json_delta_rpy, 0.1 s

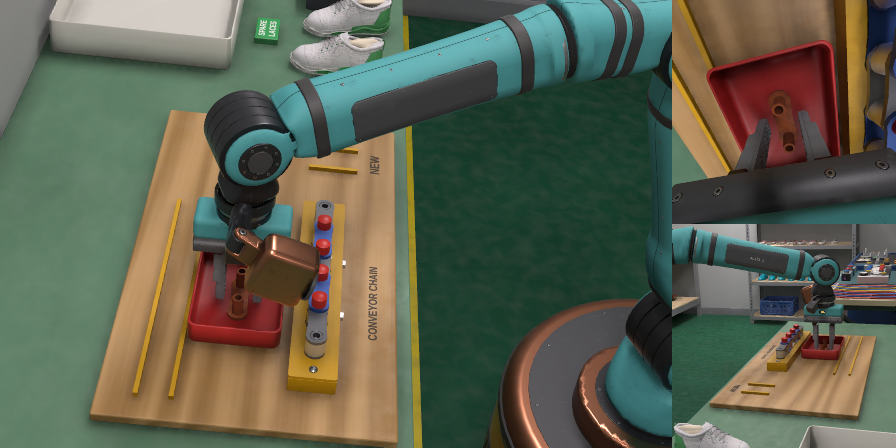R 798 -15 39, 0 0 -100, -92 39 0, 34. Camera 1132 929 972, -33 -70 -63, -93 35 10

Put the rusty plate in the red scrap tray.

{"arm": {"position": {"x": -2.3, "y": -0.4, "z": 19.2}}}
